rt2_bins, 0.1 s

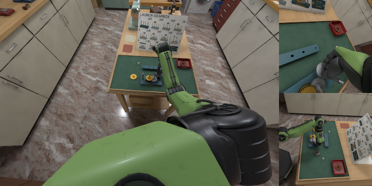R 530 -310 68, -17 38 -91, 10 -91 -40, 11, tips 15 34 124, 24 60 125, 6 60 125, -10 43 56. Base. Camera 111 -18 670, 43 -13 -89, -29 -96 0

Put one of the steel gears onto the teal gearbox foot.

0 129 129 134 124 120 143 255 128 128 128 128 128 128 128 128 128 128 128 128 128 128 128
